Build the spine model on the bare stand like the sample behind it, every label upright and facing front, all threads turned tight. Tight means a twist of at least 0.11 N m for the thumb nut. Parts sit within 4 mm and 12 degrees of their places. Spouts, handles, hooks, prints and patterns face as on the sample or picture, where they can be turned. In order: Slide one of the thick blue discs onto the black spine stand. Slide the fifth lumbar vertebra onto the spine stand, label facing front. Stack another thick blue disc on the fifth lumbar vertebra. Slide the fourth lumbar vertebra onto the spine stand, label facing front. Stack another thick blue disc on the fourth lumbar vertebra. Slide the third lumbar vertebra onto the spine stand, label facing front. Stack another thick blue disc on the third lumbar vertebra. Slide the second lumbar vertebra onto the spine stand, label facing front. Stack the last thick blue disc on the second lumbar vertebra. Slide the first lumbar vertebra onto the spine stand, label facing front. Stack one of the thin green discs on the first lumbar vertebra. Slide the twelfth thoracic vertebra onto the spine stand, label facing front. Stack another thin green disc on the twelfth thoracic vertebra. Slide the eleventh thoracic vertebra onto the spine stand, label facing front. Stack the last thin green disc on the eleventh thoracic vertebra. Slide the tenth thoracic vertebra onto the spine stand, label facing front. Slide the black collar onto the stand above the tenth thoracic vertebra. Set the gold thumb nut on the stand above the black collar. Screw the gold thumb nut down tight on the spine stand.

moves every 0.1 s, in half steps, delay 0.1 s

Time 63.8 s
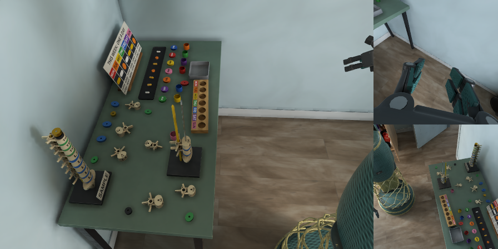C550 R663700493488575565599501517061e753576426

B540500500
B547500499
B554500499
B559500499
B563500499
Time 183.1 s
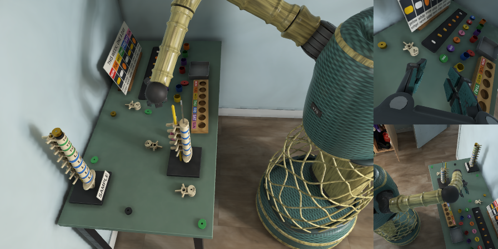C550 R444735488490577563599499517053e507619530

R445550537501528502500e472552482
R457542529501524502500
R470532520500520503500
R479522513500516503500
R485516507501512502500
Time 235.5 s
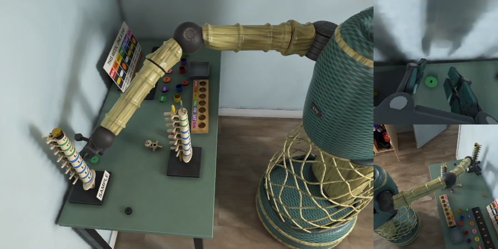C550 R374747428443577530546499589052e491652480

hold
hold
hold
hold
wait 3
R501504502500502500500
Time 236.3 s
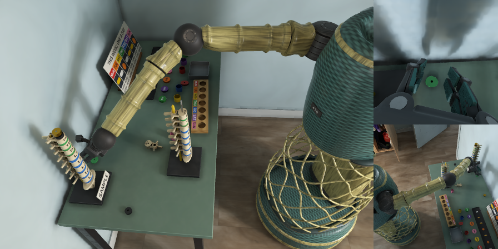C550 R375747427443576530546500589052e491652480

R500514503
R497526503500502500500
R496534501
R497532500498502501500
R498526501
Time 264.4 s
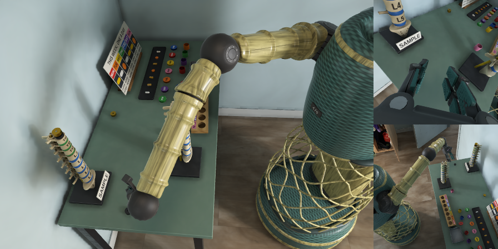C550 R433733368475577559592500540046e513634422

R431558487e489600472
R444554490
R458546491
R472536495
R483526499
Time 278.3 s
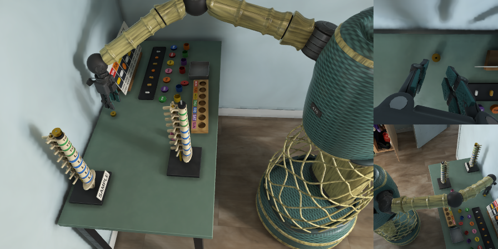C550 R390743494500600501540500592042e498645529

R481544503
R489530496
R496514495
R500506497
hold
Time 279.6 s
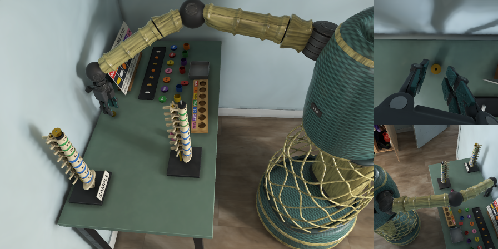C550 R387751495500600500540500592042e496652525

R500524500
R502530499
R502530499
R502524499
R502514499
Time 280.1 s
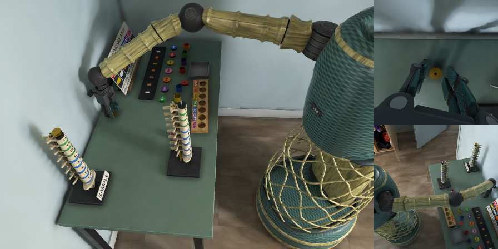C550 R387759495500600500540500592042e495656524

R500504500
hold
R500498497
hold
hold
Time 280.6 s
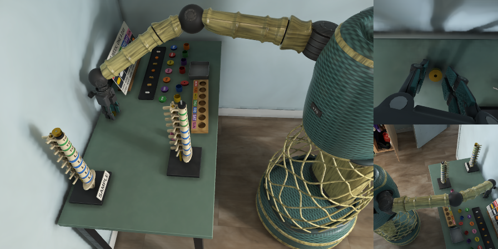C550 R387759495500600500540500592042e495657523

R500498500500500500474
hold
R502500499
hold
hold
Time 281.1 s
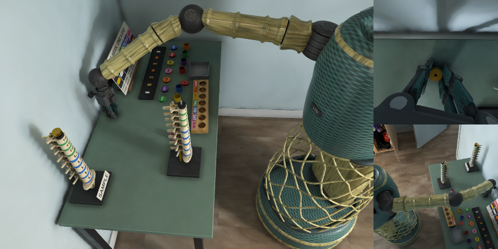C550 R387759495500600500540500592026e495657523

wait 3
R502498499
R502492499
R500480500
R500460500e506486513
R503442497e507474515
R511426491
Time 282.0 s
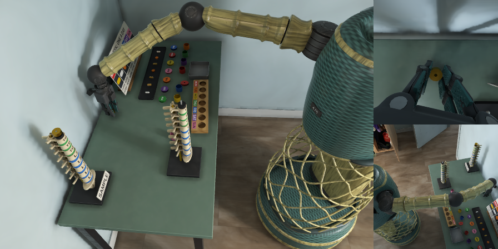C550 R387752495500600500540500592026e496653525

R523414481
R537410469500498500500
R546414458e524432525
R552420456500498497500e525438523
R555422453500498497500e525440520
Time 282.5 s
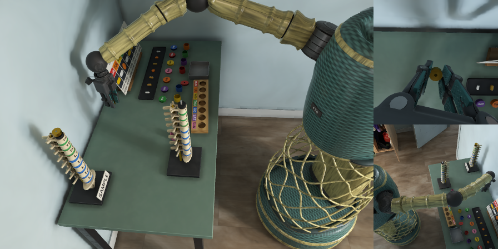C550 R397729486499600500539500592026e502634532

R558424454
R561426451499498498500
R561426451499496498500
R561428451502496499500e529450512
R563428451502496499500
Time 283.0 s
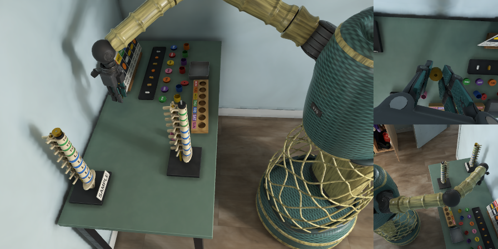C550 R413708473499600500536500593026e510618536

R563430454499496498500
R565430453499496498500
R565430453500494497500e526460506
R565430453500494497500e525464505
R565432453499494498500e527460504
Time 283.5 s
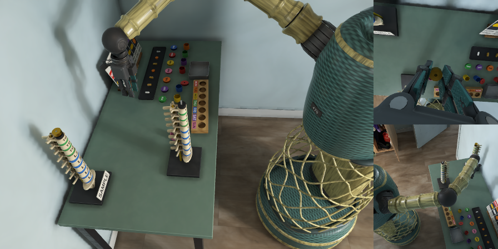C550 R431689460500600500532500595026e518605539

R568432453499494498500e527460501
R569432452502494499500e526462496
R568436450502492499500
R568436450499492498500
R569438449499492498500
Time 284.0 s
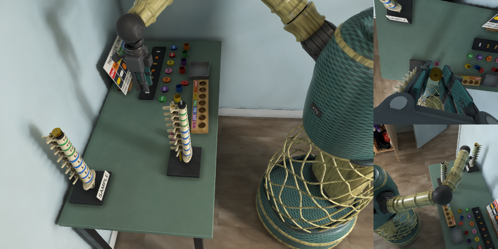C550 R452669446499600500525500597026e526594538

R570440446499492498500e521466487
R568444442500490497500e517470483
R567446440502490499500e516470479
R566452439500492500500e515468474
R563458438499492498500e514470473
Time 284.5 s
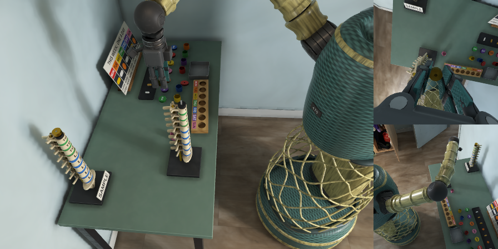C550 R469656432499600500517500598026e532584533

R556468442499494498500e509476471
R544474450500496500500e507480471
R534480460499496498500
R527486469499496498500
R514494483
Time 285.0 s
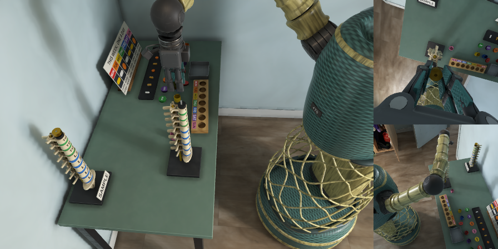C550 R480649419500600500513500599026e534579526

R506498492
R503498497
R502498499
hold
hold
hold
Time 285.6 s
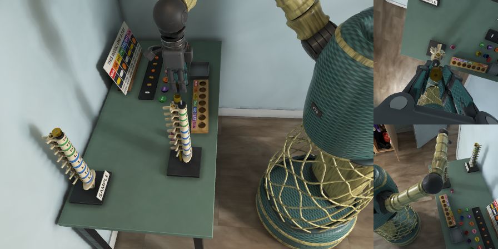C550 R481649418500600499512501599026e534578525

hold
hold
R502508499
R502518499
R502532499501500502500
R502542499e489510499
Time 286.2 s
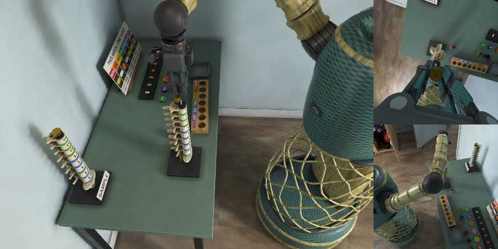C550 R481653418500600500512500599026e533579525

R503544500e486514502
R501538502e490512501
R502528499e493508498
R503520497e493506498
R502512499
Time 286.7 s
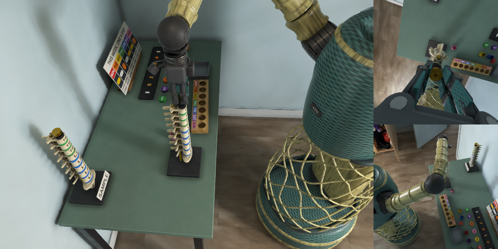C550 R482663418499600500513500599026e531582525

R500508500
hold
hold
hold
R500504500
R500508500
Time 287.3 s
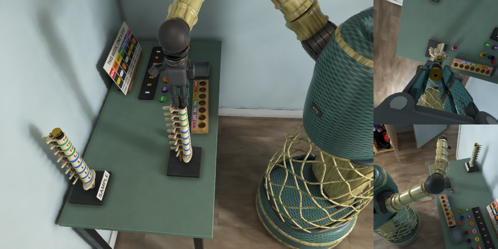C550 R482664418499600500512500599026e530582525

R502508499
R502506499
hold
hold
R502504499500522500500
R502504499500548500500e512482487
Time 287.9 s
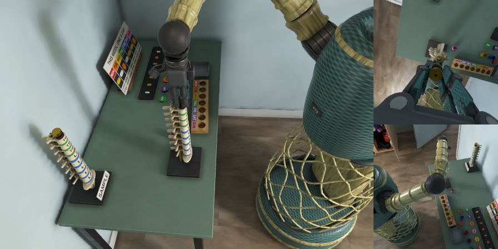C550 R482665418499600500515500599026e531581524

R502504499502574499500
R502504499500594500500e532458470
R502504499500604500500
R502504499500606500500e543452458
R503502500500606500500
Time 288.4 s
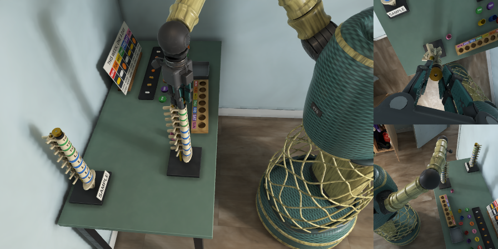C550 R481665418500600500581500558025e540570516

R503502500500600500500e545456451
R503502500503584500500
R501502502502560499500e525474465
R501502502500532500500
hold
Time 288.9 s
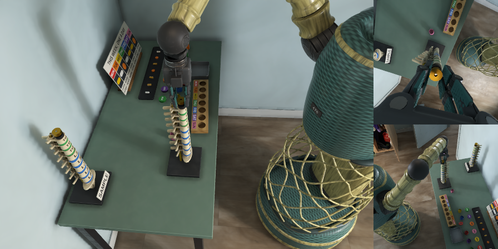C550 R481665418500600499599500487025e549561506

hold
R503502500502502499512
hold
hold
R500500500
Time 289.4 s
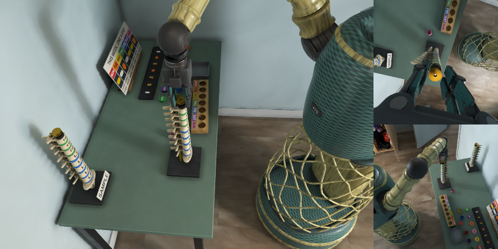C550 R482665418500600500599500485038e549561506

hold
hold
R500500500500496500500
R500500500500476500500e487512516
R500500500500452500500
R500500500500426500500e465534543
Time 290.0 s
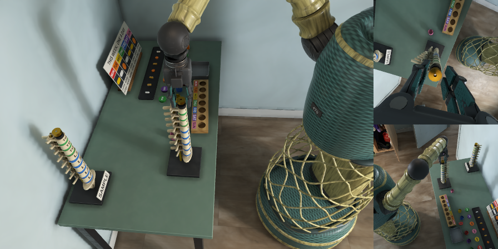C550 R482666418500600500600500504038e546563509

R502500499500404500500
R500500500499394498500e452552552
R499500498499394498500e451554550
R499500498499394498500e455554543
R502500499500394500500
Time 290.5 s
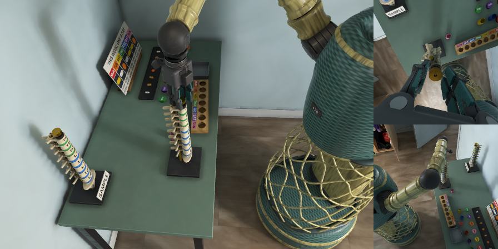C550 R481666418500600500553500585038e534577522

R502500499500394500500e463550531
R502498499500394500500
R497500500499394498500e465550524
R502500499499394498500e464550523
R502500499500394500500
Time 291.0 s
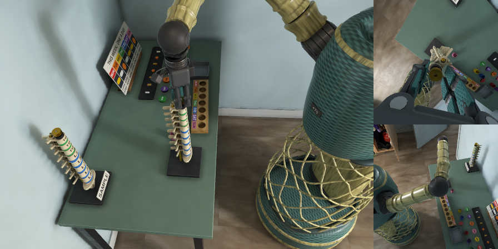C550 R482665418500600500455500589038e524590529

R500500500500394500500e473544515
R502500499500392500500
R499502498502392499500e474544512
R502500499502394499500
R502500499500394500500e478540508
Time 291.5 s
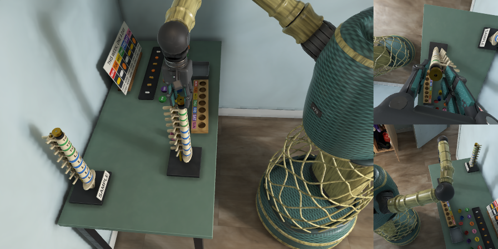C550 R481666418500600500400500508038e517601532

R502500499499394498500
R500500500499394498500e480538507
R499500498500392500500
R502500499500394500500e481534503
R502498499500396500500
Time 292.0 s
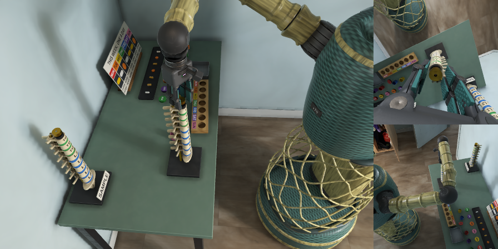C550 R482665418500600500441500419038e512612534

R500500500500398500500e486532502
R500500500500398500500
R500500500500398500500e484534500
R500500497500398500500
R500502497502398499500e486528499
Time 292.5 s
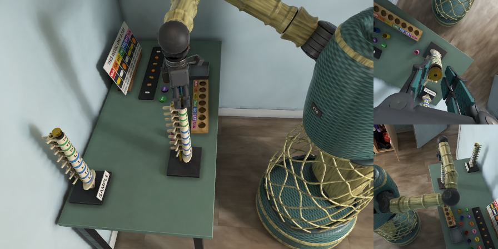C550 R481665418500600500534500406038e508620535

R502500499502414499500
R502500499500434500500
R502498499500460500500e496514501
hold
R500500500500498500500
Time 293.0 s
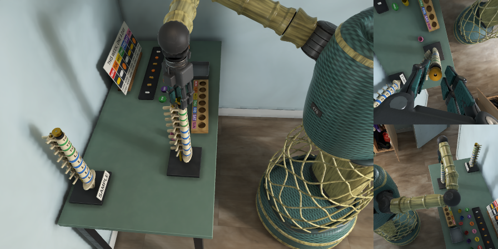C550 R482665418500600500577500436038e506624534

R500500500
R502500499500500500479
hold
hold
R502500499
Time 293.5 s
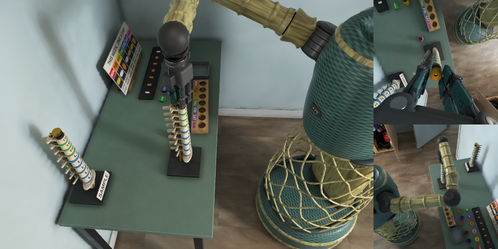C550 R481665418500600500577500436026e506624534

hold
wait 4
R502500499500516500500
R502500499500538500500
R502500499500564500500e506484500
R502500499500588500500
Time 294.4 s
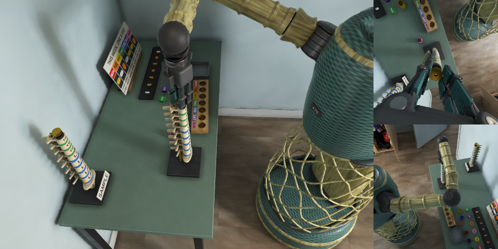C550 R481665418500600500562500422026e507622534

R502500499500600500500e511474501
R502500499500604500500
R502502499500602500500e513474500
R502502499501602502500
R502502499500602500500e514472498
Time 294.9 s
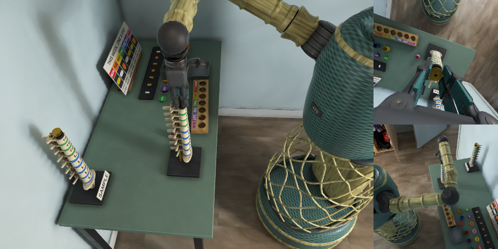C550 R481665418500600500472500404026e511613534

R502502499500602500500
R502502499500604500500e515470495
R502502499501604502500
R500502497501602502500e518466493
R500502497501602502500
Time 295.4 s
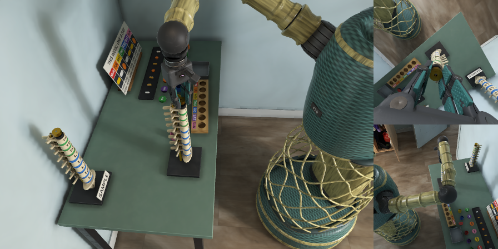C550 R481665418500600500404500471026e516605533

R500502497500602500500e518468493
R500504497501604502500
R500504497501604502500e521462487
R500504497501602502500
R500504497501602502500e524462485
